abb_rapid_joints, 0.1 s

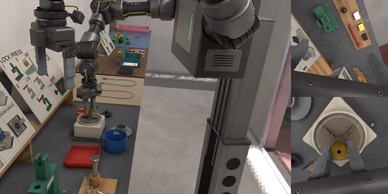R joints 86 19 -128 94 -51 -6 -151, 490 -191 122, 0 -1 -100, 70 71 0, 29. L joints 134 34 -137 100 -66 32 -173, 532 340 468, 0 0 -100, -64 77 0, 110. Torso joints 892. Base. Camera 410 965 685, -14 -91 -39, -99 13 7
T_ROB_R: MoveAbsJ [86.3,18.9,-128.2,94.1,-51.3,-6.2,-151.1], vmax, fine, tool0;
T_ROB_R: g_MoveTo 28.6;
T_ROB_L: MoveAbsJ [133.9,34.2,-137.0,99.6,-65.7,31.6,-172.6], vmax, fine, tool0;
T_ROB_L: g_MoveTo 110.0;
Set_torso [891.7];
Set_base [0.0,0.0,0.0];

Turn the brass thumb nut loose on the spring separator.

T_ROB_R: MoveAbsJ [86.3,18.7,-128.1,94.0,-51.4,-6.2,-150.8], vmax, fine, tool0;
T_ROB_R: g_MoveTo 43.6;
T_ROB_L: MoveAbsJ [133.9,34.2,-137.1,99.5,-65.7,31.6,-172.7], vmax, fine, tool0;
